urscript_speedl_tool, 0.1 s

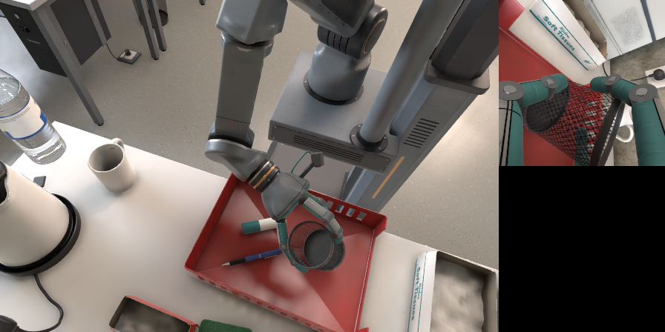R 158 546 209, 74 33 -58, -43 -43 -79, 64, tips 0 -26 145, 16 10 144, -65 37 145. Camera 663, 2 83 55, 100 -2 0

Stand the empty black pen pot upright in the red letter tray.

speedl(in_tool([-0.003, -0.008, 0.052, 0.22, -0.15, -0.62]), a=5)
rq_move(167)
set_thumb([0.000, 0.000, 0.000])
set_index([0.000, 0.000, 0.000])
set_middle([-0.008, 0.009, 0.009])
